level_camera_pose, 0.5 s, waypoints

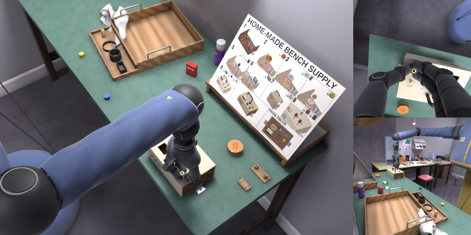R 19 1057 560, -1 100 0, -71 0 71, 3, tips 0 -14 176, 15 11 178, -15 12 178. Base. Camera 1159, 0 80 59, 100 0 0
R505764390499600500429500571003t500500500i500500500m500500500 B500500500

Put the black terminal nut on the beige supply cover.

R504765390499600499519501598000t500508497i500493497m500493497
